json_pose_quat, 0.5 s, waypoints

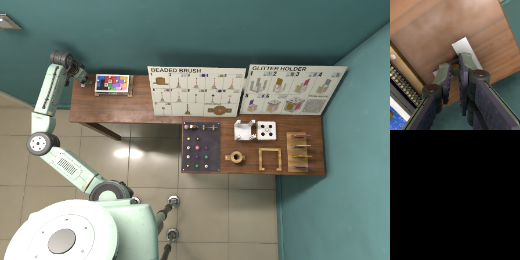R 811 204 29, 0 0 -100, 59 81 0, 9. Base. Camera 291 -311 1296, 18 -2 -98, -7 -100 1
{"arm": {"position": [0.811, 0.204, 0.029], "rotation": [0.000, 0.309, 0.951, 0.000], "gripper": 0.009}, "base": [0.000, 0.000, 0.000]}

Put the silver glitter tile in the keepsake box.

{"arm": {"position": [0.800, 0.176, 0.109], "rotation": [0.001, 0.083, 0.997, 0.001], "gripper": 0.000}}
